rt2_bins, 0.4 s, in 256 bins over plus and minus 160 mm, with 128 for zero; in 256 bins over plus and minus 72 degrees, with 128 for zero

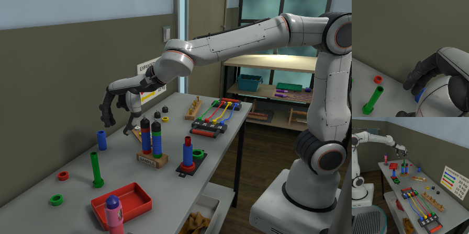R 550 400 214, 20 16 -97, 95 21 23, 45, tips 22 33 176, 33 100 178, 9 100 178, -14 57 94, -30 55 84. Base. Camera -74 828 567, 61 -68 -41, -75 -66 -1

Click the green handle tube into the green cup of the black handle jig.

0 155 170 108 114 143 138 171 128 128 128 128 128 128 128 128 128 128 128 128 128 128 128 128 128 128
